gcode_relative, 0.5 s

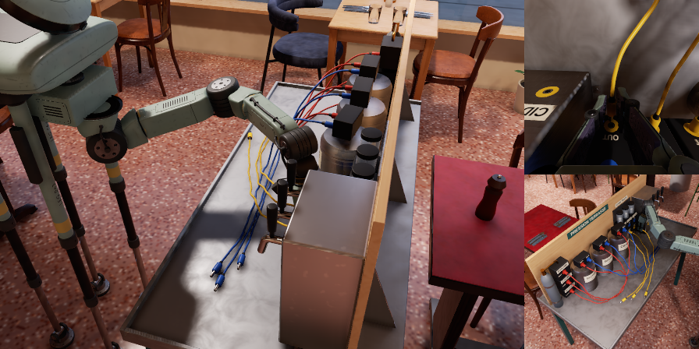R 852 -71 102, 22 -4 -97, -1 100 -5, 16. Base. Camera 978 -901 922, -24 75 -62, 95 30 0

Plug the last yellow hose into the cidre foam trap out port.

G91 G1 X4.3 Y0.2 Z-0.2 A0.0 B0.2 C0.2 S0.0
